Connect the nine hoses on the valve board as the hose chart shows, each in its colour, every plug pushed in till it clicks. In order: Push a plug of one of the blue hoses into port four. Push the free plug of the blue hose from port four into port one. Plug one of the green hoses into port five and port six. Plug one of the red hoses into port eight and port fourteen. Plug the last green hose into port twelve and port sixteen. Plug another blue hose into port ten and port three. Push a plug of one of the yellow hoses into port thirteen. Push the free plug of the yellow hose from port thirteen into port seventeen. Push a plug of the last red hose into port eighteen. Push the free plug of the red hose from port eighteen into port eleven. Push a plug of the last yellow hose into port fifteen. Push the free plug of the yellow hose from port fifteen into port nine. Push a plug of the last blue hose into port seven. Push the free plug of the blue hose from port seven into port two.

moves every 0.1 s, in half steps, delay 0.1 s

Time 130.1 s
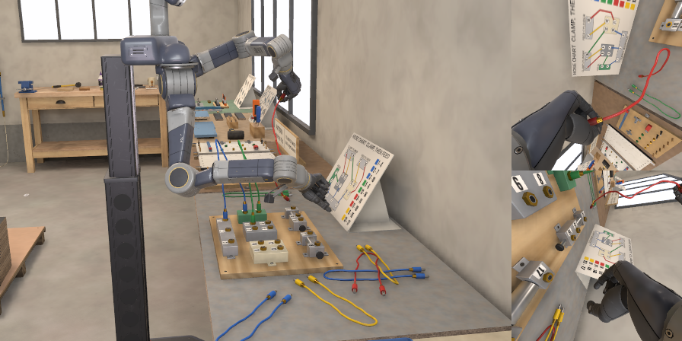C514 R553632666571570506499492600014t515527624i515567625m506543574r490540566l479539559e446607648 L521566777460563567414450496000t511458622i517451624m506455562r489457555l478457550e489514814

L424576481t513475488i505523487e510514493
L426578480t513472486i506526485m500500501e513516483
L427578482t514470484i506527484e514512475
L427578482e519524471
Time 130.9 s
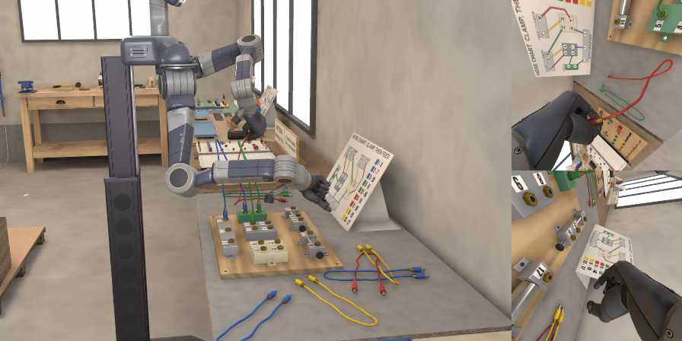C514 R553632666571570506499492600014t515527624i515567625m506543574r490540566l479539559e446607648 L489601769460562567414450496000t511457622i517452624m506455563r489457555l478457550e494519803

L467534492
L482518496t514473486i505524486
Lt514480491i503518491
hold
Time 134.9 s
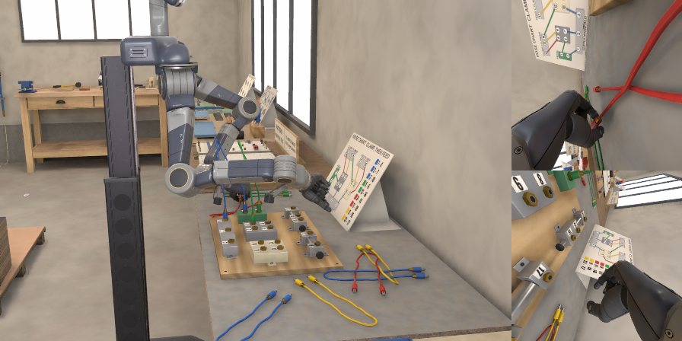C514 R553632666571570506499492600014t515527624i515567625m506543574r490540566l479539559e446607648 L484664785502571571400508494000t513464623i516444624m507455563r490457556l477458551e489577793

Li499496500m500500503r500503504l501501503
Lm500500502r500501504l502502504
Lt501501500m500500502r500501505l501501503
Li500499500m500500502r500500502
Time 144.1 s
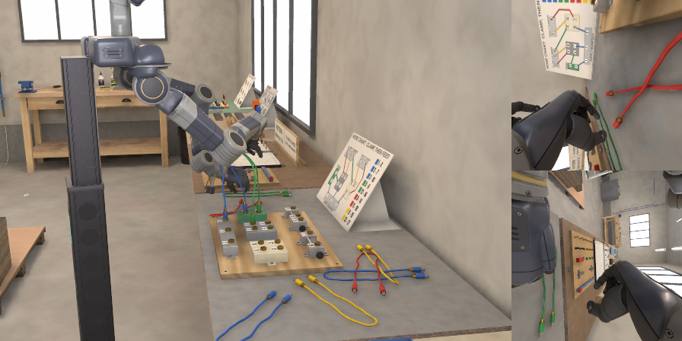C514 R499620796542575550429493570014t515527624i515567625m506543574r490540566l479539559e477589680 L484654782510571570401508507013t515473624i515434626m506457575r490460566l479461559e444566805

hold
L497502500
L497518500500502500500e490518503
L499536498e476540505
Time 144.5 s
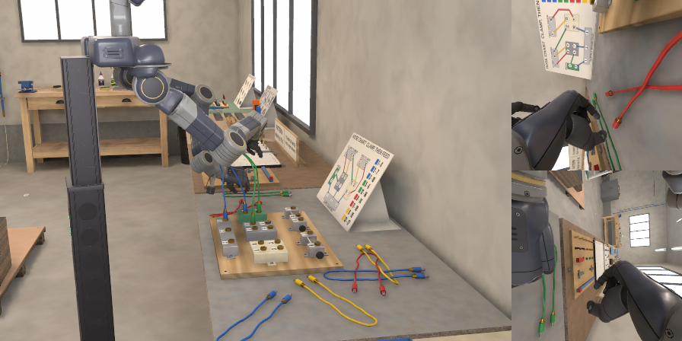C514 R499620796542575550429493570014t515527624i515567625m506543574r490540566l479539559e477589680 L484654782510571570401508507013t515473624i515434626m506457575r490460566l479461559e444566805

L499542498e471550501
L499540498t500494500i500504500e473546500
L499532498i500505500e477536499
L499526498t500494500i500505500e483526497
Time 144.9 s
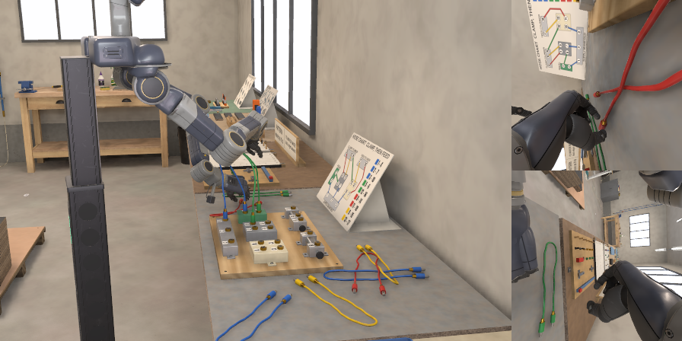C514 R499620796542575550429493570014t515527624i515567625m506543574r490540566l479539559e477589680 L484664782510571570401508507009t515471625i516436626m506457575r490460566l479461559e438576805

L497514500t501495500i500506500e490514497
Lt504494500i501505500
Lt504494500i501507500
Lt504498499
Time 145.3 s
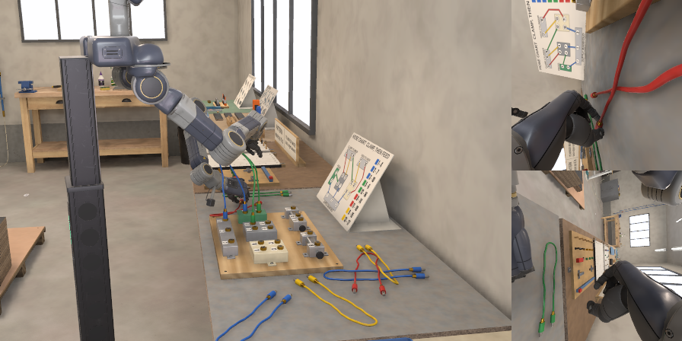C514 R499620796543575550429493570014t515527624i515567625m506543574r490540566l479539559e477589680 L484665781511570571401509508004t511467625i515439626m506457575r490460566l479461559e436579805

L497512502t505486495i503516494m500500498r500500499l500500499
L497510502t506473489i505527487m500500497r500500497l500500498
L494500502t507463482i507535480m500500497l501500497
R499500498 L493488500t507465484m500500497r500500497e491498514
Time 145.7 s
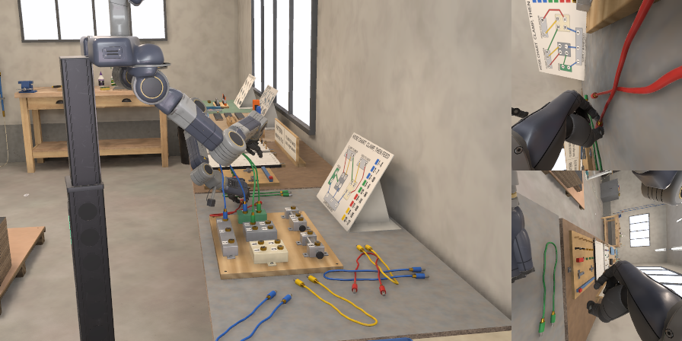C514 R499620796542575550429493570014t515527624i515567625m506543574r490540566l479539559e477589681 L484665782512570570401509508001t512464624i516441626m506456572r490460564l478461558e436579805

R497510490 L488478497m500500497r500500497l501499497e490496517
R496526478500498500500 L478470491t507469486i505531484m500500497
R497548462 L460464482t507476490i504524489m500500497r500500497l500499498
R499566451e474530465 L443460473t506484495i502517494m500500497r500499497l500500498
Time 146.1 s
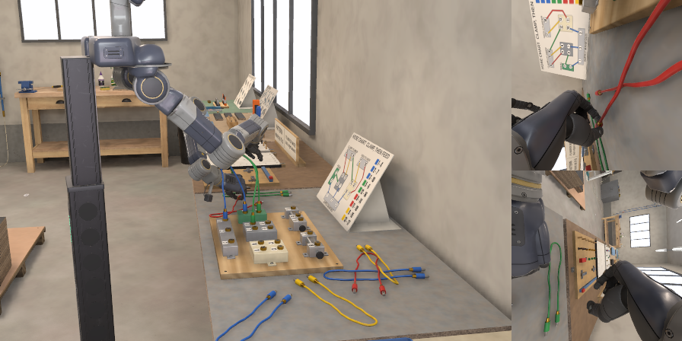C514 R499625793542575551429493570014t515527624i515567625m506543574r490540566l479539559e475591679 L481660781511571570401508507000t511464624i517442626m506456569r490460561l479460555e435579808

R500578446e467532462 L432466468t507482494i503519493m500500497l500500498
R501582444e462534466 L430474469t506478492i504522491m500500497r500499497l500499498
R499582448 L445484476t505474489i504525488m500500497l500499498
R498576454 L462490486t505471487i504528486r500499498
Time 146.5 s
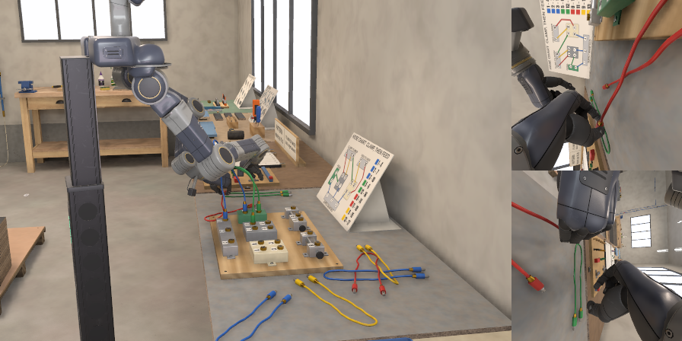C514 R500642782542575551429492570014t515527624i515567625m506543574r490540566l479539559e468599670 L466653774511571570401508508001t513465624i518442626m506456565r490459557l478459552e433579809

R499558468 L480494493t505473488i503527487m500499498l500499499
R499538481 Lt505481493i502519492m500499498r500499499l500499499
R500518490 L499500498t505483494i502516493r499499499
Lr499498499
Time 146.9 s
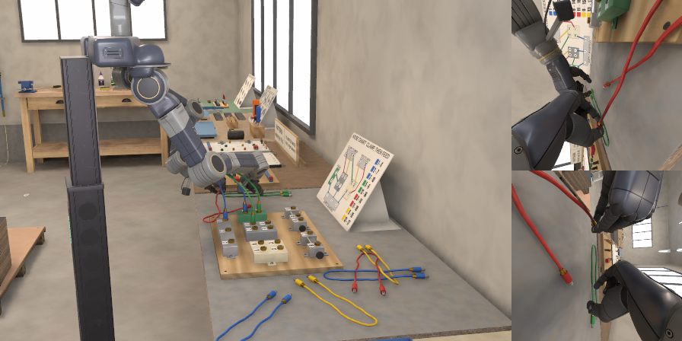C514 R500654776542575551429492570014t515527624i515567625m506543574r490540566l479539559e461603667 L463652773511571570401508508002t513465624i517442626m506455563r490458556l478458551e432581808

hold
R497498500
hold
hold
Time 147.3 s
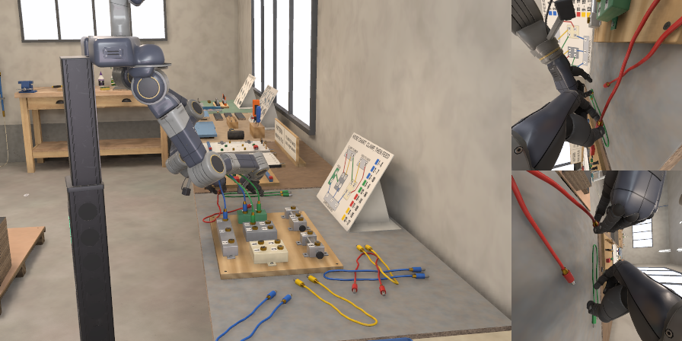C514 R500654775542575551429492570014t515527624i515567625m506543574r490540566l479539559e461604667 L463652773511571570401508507002t514465624i516441625m506455562r490457555l478458550e433581808

R487504489
R475512479500498500500 Lt502483494i503517494
R466518470
R462520466
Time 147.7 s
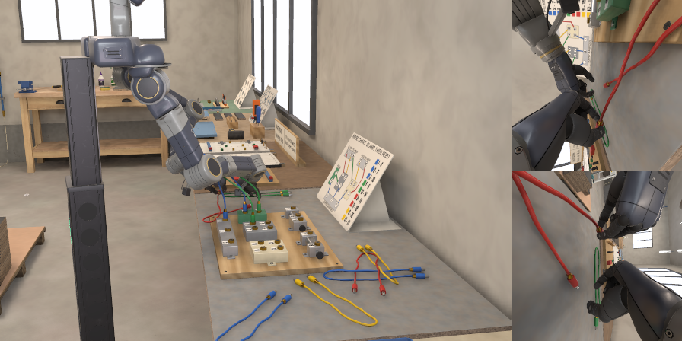C514 R497656773541575551428492569014t515527624i515567625m506543574r490540566l479539559e458605666 L463652773511571570401508507002t514465624i516441626m506455562r489457555l478458550e433581808

R464520467e461516477
R467522472e467512482
R481526484
R491530494t500503500i500496500
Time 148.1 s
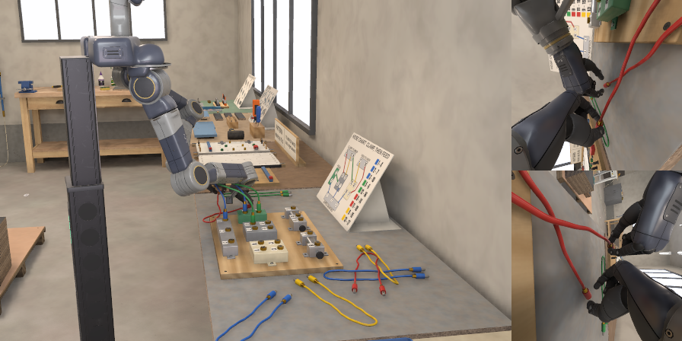C514 R489661766541575551428492569014t515527624i515567625m506543574r490540566l479539559e449609660 L463652773511571570401508507002t514465624i516441626m506455562r489457555l478458550e433581808

R496526498t500504500
R499522498i500496500
Rt503503501i500495500 Lt501483494i503518493
Rt504503501
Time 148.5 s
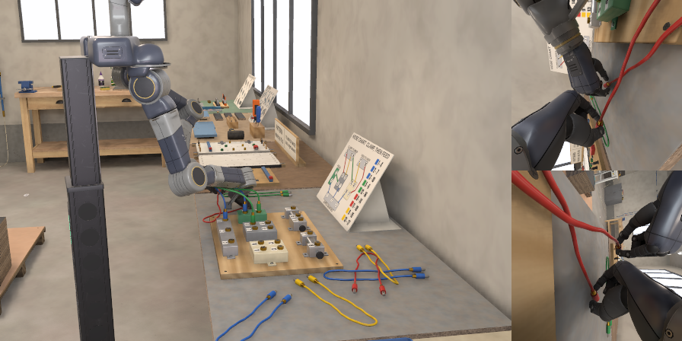C514 R489665766542575552428492569009t511530624i515564625m506543574r490540566l479539559e447610661 L463652773511571570401508507002t514465624i516441626m506455562r489457555l478458550e433581808

Rt505504501i501495500
R500514500t504506500i501493500
Rt504507500
Rt504508499i501492499
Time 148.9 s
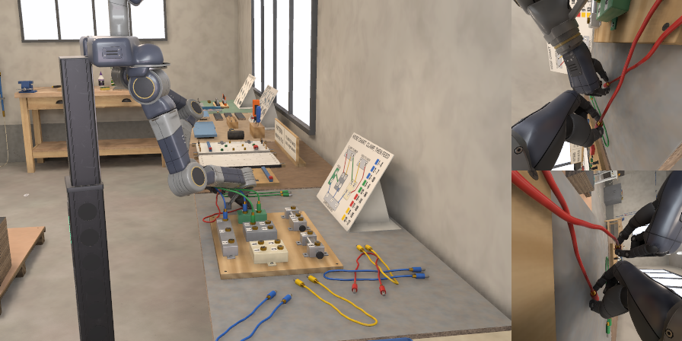C514 R489664766542574552428492569007t511531625i515563626m506543574r490540566l479539559e447610661 L463652773511571570401508507002t512465624i517441626m506455562r489457555l478458550e433581808

R499504498t504502500i501494499
R499490498t505514495i503482494m500500499r500500499l500500499
R499474498t506526489i506470486m500500497r500500497l500500497
R499454498t505532486i506469484 Lt504484495
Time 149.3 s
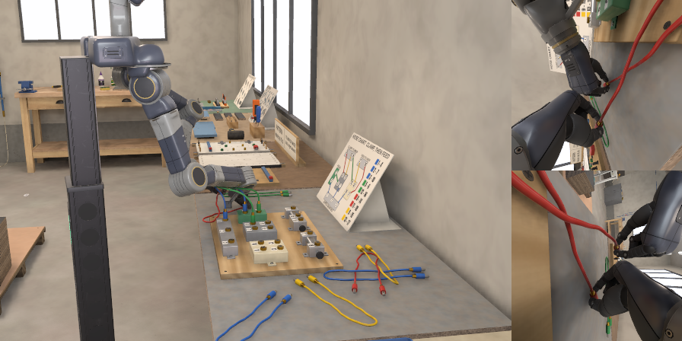C514 R489664766541575551428492569002t513534625i516559627m506543574r490540566l479539559e447610661 L463652773511571570401508507001t512465624i517441626m506455562r489457555l478458550e433581808

R498426497498502501500t503524491i504477490m500500497r500500497l501501497
R498400497497504502500t503518494i503484494m500500497r500500497l501501498e521490485
R501386494495506506500m500500497l501501498
R501382492492510509500m500500497r500500497l500500498 L500498500
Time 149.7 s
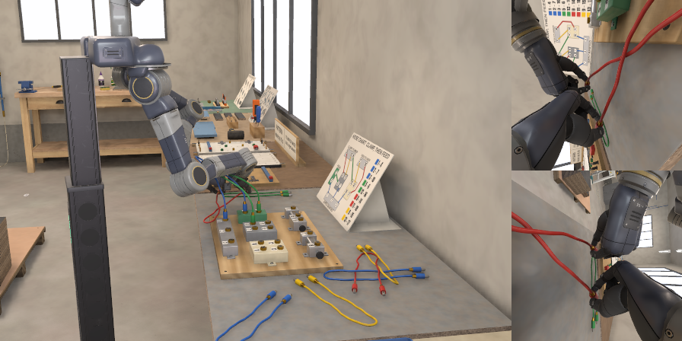C514 R489645765541577549430493571001t512534624i518557626m506543569r490540562l479540555e449609658 L463652773511571570401508507002t512465624i517441626m506455562r489457555l478458550e433581808

R503382490488514511500t505522492i502481492m500500497l500500498 L501484502493500500500
R503382488486518515500t505520493i502482493m500500497r500500497l500500498 L505464504484500502500
R504380482486520518500t505518494i502484494m500500497l500501498 L515442511471500504500e486438562
R505382476485520521500m500500497r499501498 L526424515456500505500
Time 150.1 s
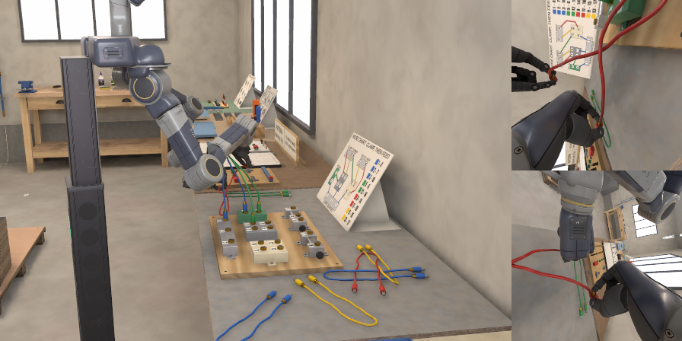C514 R490619762539584537439493579001t512534624i517558626m506544566r491540559l479540553e459604657 L464647773510577563400507507002t512465624i517441626m506455562r489457555l478458550e432578812

R507384472487522522500t505520493i502482493m500501498r499501498l500501499e575440512 L541418515445500506500
R509386468485524523500t506524491i503479491l500501499e574434510 L553422511438500506500
R512390459485526526500t506522492i503480492m500501499r500501499e564432510 L566430499436498505500t504479493i503520492
R515394449484528529500t506524491i504479491m500501499e555432504 L578438485438498503500t505476491i504524490
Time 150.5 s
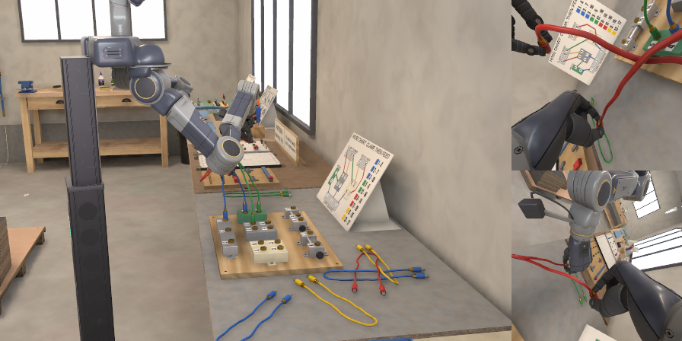C514 R492597756531592523453494588002t512534625i516558626m506544563r490541557l478542551e475591659 L473633775506595532400505504002t512465624i517442626m506455562r489457555l478458550e420560831

R519402439486532532500t506527489i504476489r500502499e544438495 L588452468441498504500t505473489i503527488
R524412428487534537500t506529487i502472486e534446485 L593468454444498501500t507470486i504530485
R529428414489536543500t507532485i502469483e520458473 L592480440448498501500t508467484i507532483
R530446406492540546500t509535483i505466481e506472458 L589490432454498502500t508465483i506534482
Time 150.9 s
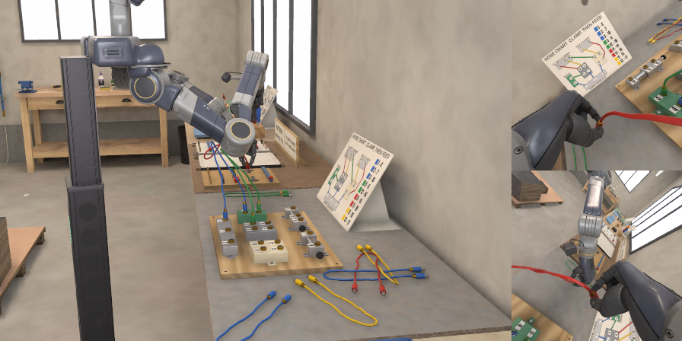C514 R496574740507600507480495598001t511536624i517558626m506545562r490543556l478542551e485577658 L494622765503598482400503501001t511465624i516442626m506455562r489457555l478458550e416553835

R533474399494542546500e492484432 L586500427456498500500
R532500395498542548500e475494412 L582506425456496500500
R530528396501542549500t510531485i505470484e455518414 L579510422457496502500
R528554403504542546500t509524491i504477490l500500499e440544435 L576512422457498502500
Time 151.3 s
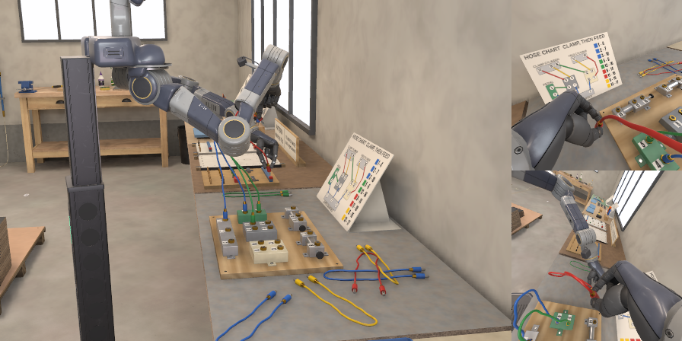C514 R502570718473596508514496599001t510536624i516558626m506545562r490543556l478542551e483574644 L513621748502587450400501498000t510464624i517443626m506455562r489457555l478458550e427558827

R525576415509540543500t509517495i502484494m500500499r500501499e429564458 L574512426460498500500
R522588425511538539500t508517494 L569510432467496499500t512466483i506533482
R517600435512534533500t506521492i504480492m501500500 L549510449480498500500
R513608446512530531500t502525490i504477490m500500501l500500501 L528508467491498502500
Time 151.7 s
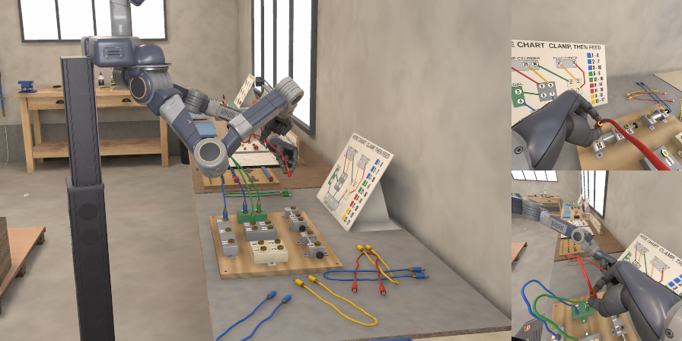C514 R507587700448581527544498590003t516534625i516558626m506545562r490544555l478542550e468586633 L530621732503570429400501496000t508464624i517443626m506455562r489457555l478458550e437569813

R508612457512526526500t502528488i505473487 L510506483t513469486i505530485
R505612466511524522500t502530486i503469484r500499501e447540512 L498502494498500501500t512476491i503522490m500499500
R504614475509518516500t505533484i504467482e459530512 L494502499t512483495i502515494
R503608480506512508500t506535483i506466482e473520515
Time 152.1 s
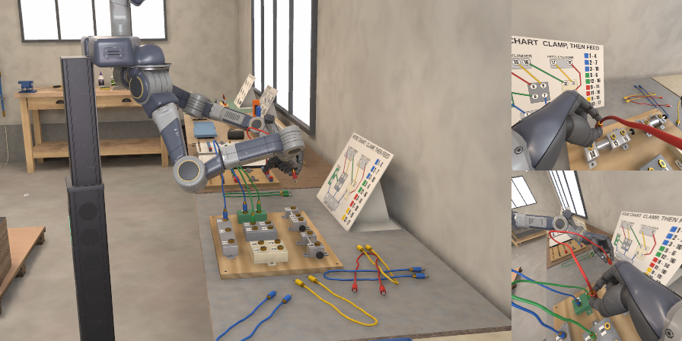C514 R509609692441568544559500580002t514535624i516558626m506545563r490544555l478542551e452599635 L532621729503568427400500496000t509464624i517443626m506455562r489457555l478458550e439573807

R500566490e490510510 Li500516493
R498520497 Lt505482494i501516494
Rt506532485i506469484
Rt505524490i504476489m500500499r499501499l501500499
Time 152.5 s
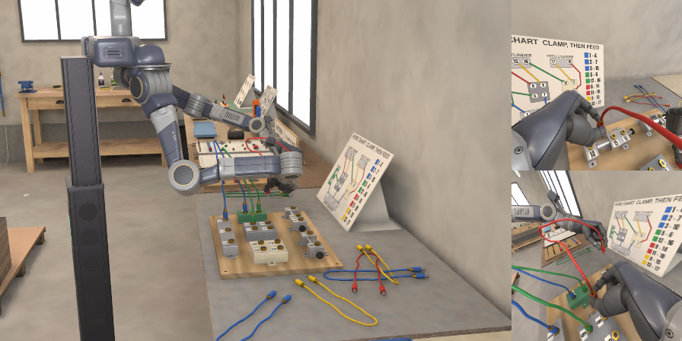C514 R510624689441564549564500577001t513536624i516558626m506545563r490543556l478542551e448602637 L532622729503568427400499496003t517466625i516442626m506454562r489457555l478458550e439573807

Rt504517494i502483493
Lt501482494
R498496504t504517494 L497498502
Rm500500501l500500501 L497496502
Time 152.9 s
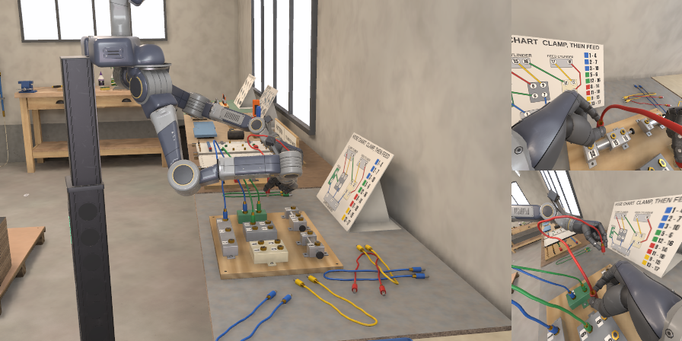C514 R510624689441564549564500577002t514535624i516559626m506545562r489544555l478542550e448602637 L532622729503568427400499496003t516466625i516441626m506454562r489457555l478458550e439573807

hold
hold
hold
R496506501 L496498501t501482494i503517494
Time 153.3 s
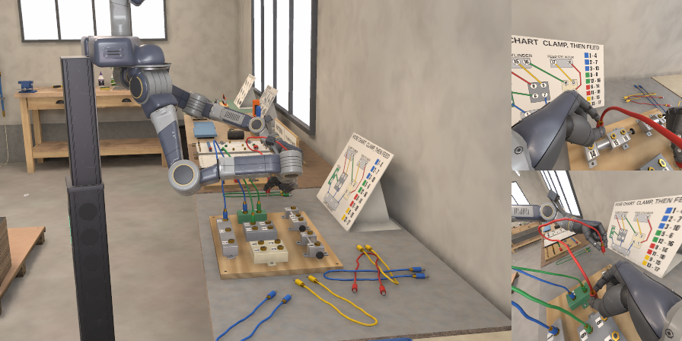C514 R510623689441564549564500577002t514535624i516559626m507545563r489544555l478542551e448602637 L532622729503568427400499496003t515466625i516441626m506454562r489457555l478458550e439573807

R499544498501500502500t502517494
R499580496
R498576497
R498550497t502520492i504478491
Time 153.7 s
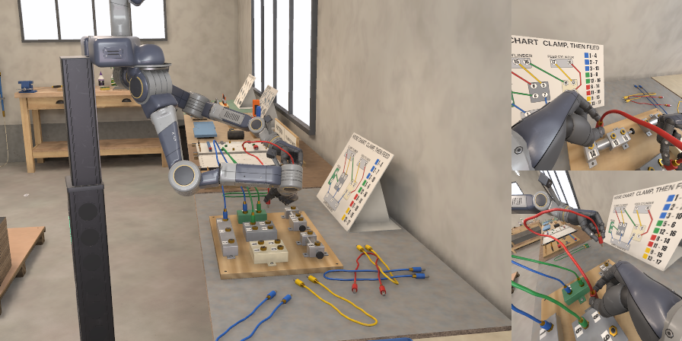C514 R510635689440563549564500577002t513535624i516559626m507545563r489544555l478542551e448603639 L532622729503568427400499496003t513465625i516441626m506454562r489457555l478458550e439573807

R497522500t503523491i505475490
R496506501t502516494i503482493
hold
hold
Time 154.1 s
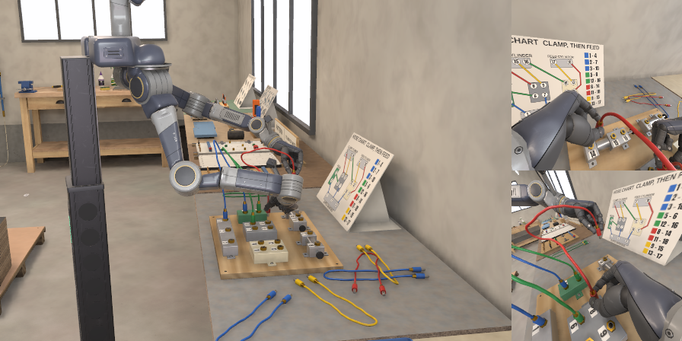C514 R510640688440563549564500577002t513535624i516559626m507545563r489544555l478542551e449603640 L532622729503568427400499496002t513465625i516441626m506454562r489457555l478458550e439573807

Rt502517494
hold
hold
R498504501497500500500i503484494
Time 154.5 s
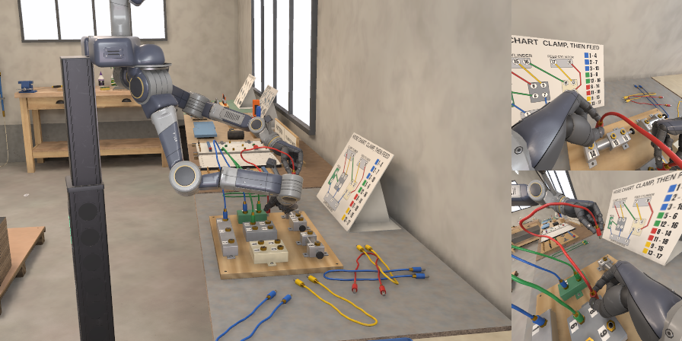C514 R510640688440563549564500577002t512535624i516558626m507545563r489544555l478542551e448603640 L532622729503568427400499496002t513465625i516441626m506454562r489457555l478458550e439573807

R497510502493500500500t503515495i503486495
R497512502493500500500t502514496i502487496
R497512502494500502500t502513496
R496512501t502512497i501488496
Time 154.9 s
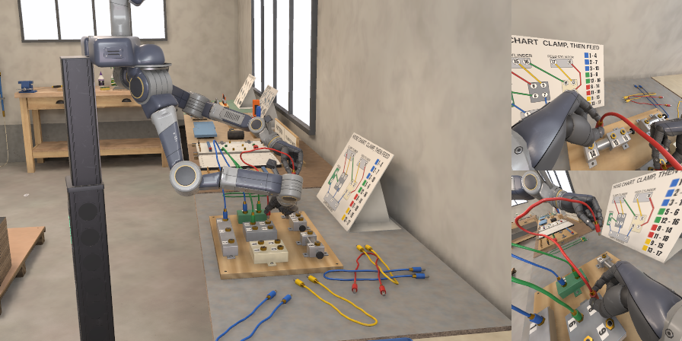C514 R510642689440565547564503577002t512535624i517559626m507545563r489544555l478542551e449603640 L532622729503568427400499496002t513465625i516441626m506454562r489457555l478458550e439573807

R496510501t503511497
R497510502
R498510501i502488496
R497510500t502511497 Lt502483494
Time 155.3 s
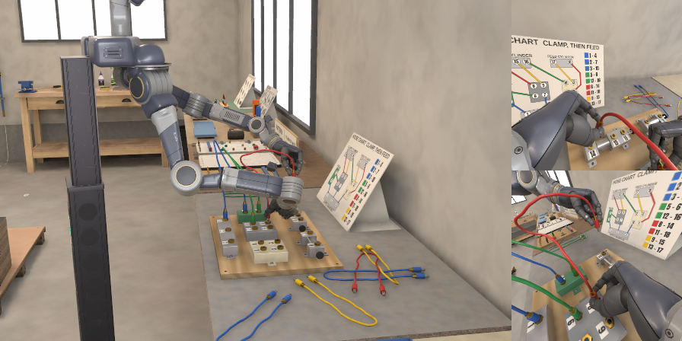C514 R510645689440565546564504577003t513534624i516559626m507545563r489544555l478542551e449603640 L532622729503568427400499496002t513465625i516441626m506454562r489457555l478458550e439573807

R494510499t501513496i502487496
Rt501515495i502485495
Rt501517494i502484494
R497504500t502519494i502481493
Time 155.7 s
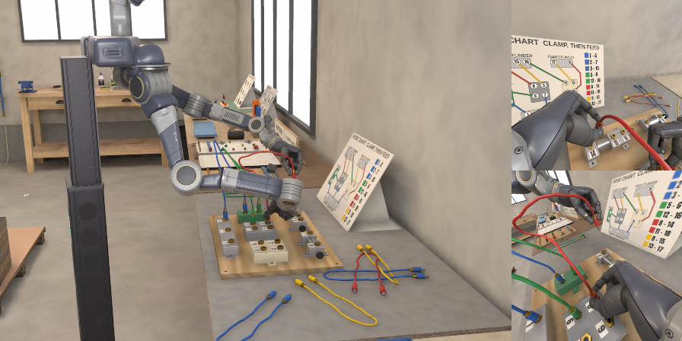C514 R510646689440565546564504577002t513535624i516559626m507545563r489544555l478542551e449603641 L532622729503568427400499496002t511465624i516441626m506454562r489457555l478458550e439573807

Rt502520493i503480492
Rt503521492i504479491
hold
hold
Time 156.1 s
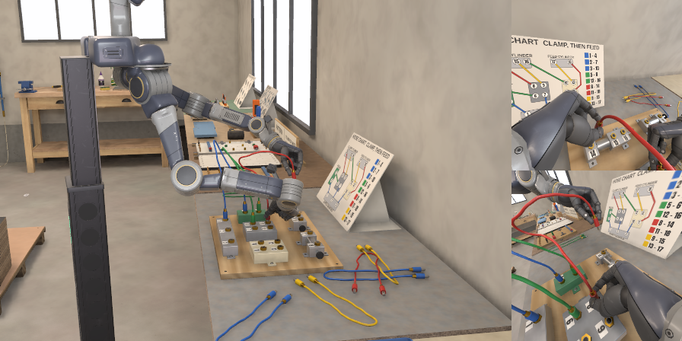C514 R510646689440565546564504577002t513535624i517558626m507545563r489544555l478542551e449603641 L532622729503568427400499496002t511465624i516441626m506454562r489457555l478458550e439573807

hold
Rt503525490i502476489r500499500
Rt504533484i504467483
R497504500t505534483i505466482 Lt505483494i503517493
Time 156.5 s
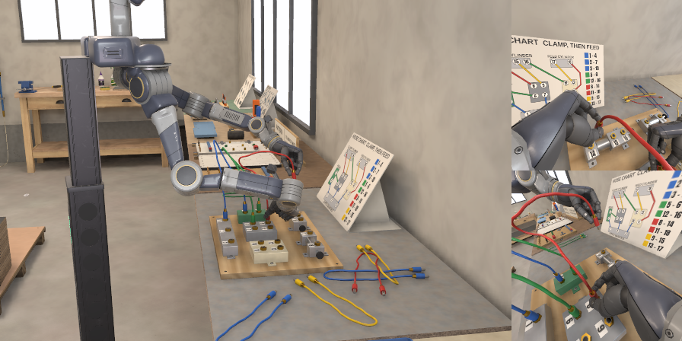C514 R510646688440565546564504577002t513535624i518558626m507545563r489543556l478542551e449603641 L532622729503568427400499496002t511465624i516441626m506454562r489457555l478458550e439573807

R497510500t505534483
R499516498i506466481
R498518497
R496518498
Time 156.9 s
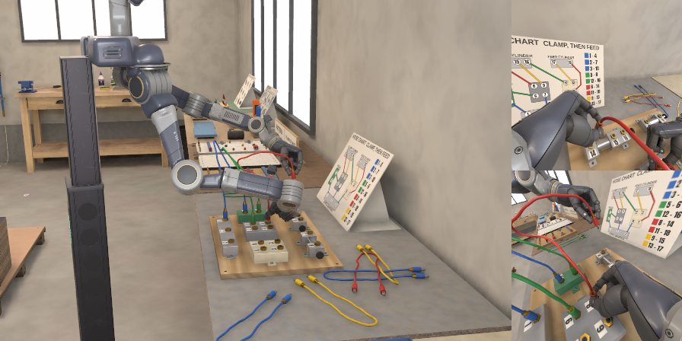C514 R510647688440565546564504577001t513536624i516558626m507545563r489543556l478542551e450603641 L532621729503568427400500496002t511465624i517442626m506454562r489457555l478458550e439573807

Rt506533484i507465481 L500500500
hold
Lt506482494i501516494
hold
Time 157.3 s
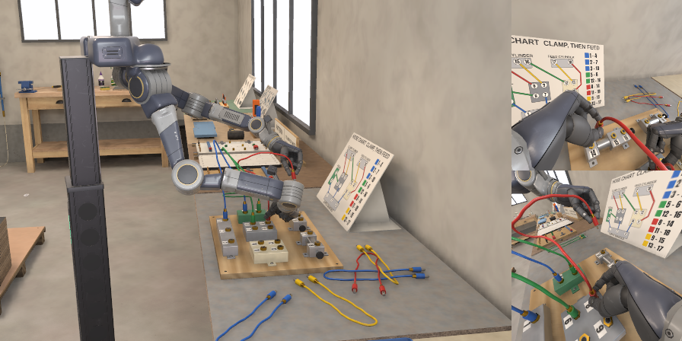C514 R510647688440565547564503577001t515536624i516558626m507545563r489543556l478542551e450603641 L532622729503568427400500496002t511465624i517442626m506454562r489457555l478458550e439573807

hold
hold
hold
R494504499492500493500t503525490i504474488
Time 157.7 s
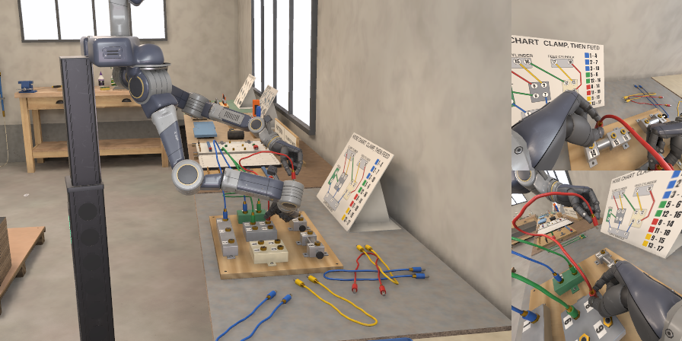C514 R510647689440565547564503577001t515536624i516558626m507545563r489543556l478542551e450603641 L532622729503568427400500496002t512465624i516442626m506454562r489457555l478458550e439573807

R494496502487500485500t501507498i501492498e475508493
R492494503482500479500t500499500i500501500
R491492504478500474500t500498500i499502500
R489484505475500469500t500497500i499503500
